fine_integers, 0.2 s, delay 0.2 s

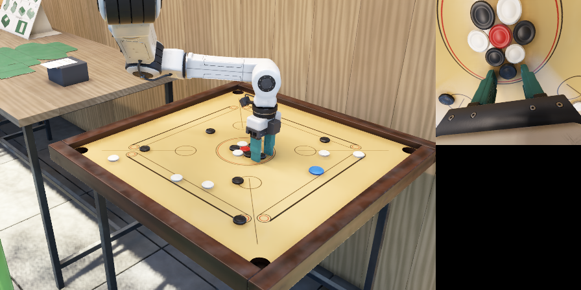R 714 -20 14, 0 0 -100, 100 4 0, 46. Base. Camera -151 -767 626, 60 65 -46, 73 -68 0
71426,-2028,1403,-21713,-22702,-53,4613,0,0,0

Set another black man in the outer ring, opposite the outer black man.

71466,-1524,3111,-21709,-22705,-64,4613,2,1,0
